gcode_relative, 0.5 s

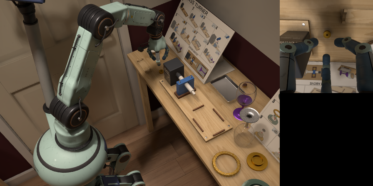R 458 188 101, 1 -2 -100, 46 89 -1, 38, tips 0 -27 146, 23 14 146, -23 13 147. Base. Camera 30 -799 1101, 19 63 -75, 90 -42 -13

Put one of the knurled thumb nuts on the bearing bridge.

G91 G1 X5.7 Y1.7 Z-23.7 A0.4 B0.2 C-0.7 S38.6
